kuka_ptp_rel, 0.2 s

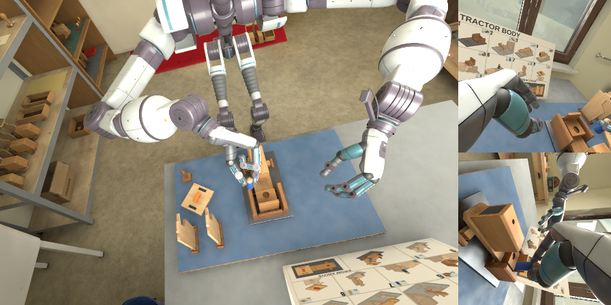R joints 105 45 -59 117 56 -53 -31, 806 -42 160, 76 1 -64, 6 99 9, 0, tips 22 42 153, 25 72 155, 8 55 79. L joints 140 59 -108 99 109 -24 48, 855 171 150, 0 -77 -64, -100 -1 0, 23, tips 21 -36 153, 30 -80 155, 6 -80 155. Torso joints 270. Base. Camera 1094 -40 771, -54 -6 -84, 15 97 -17

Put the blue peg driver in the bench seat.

R: PTP_REL {A1 0.93, A2 -2.86, A3 -1.26, A4 -3.09, A5 1.29, A6 1.61, A7 -2.23}
R: GRIP(0.3)
L: PTP_REL {A1 -0.02, A2 0.00, A3 -0.09, A4 0.07, A5 -0.12, A6 0.10, A7 0.10}
L: GRIP(23.1)
SET_torso({t1 1.0})
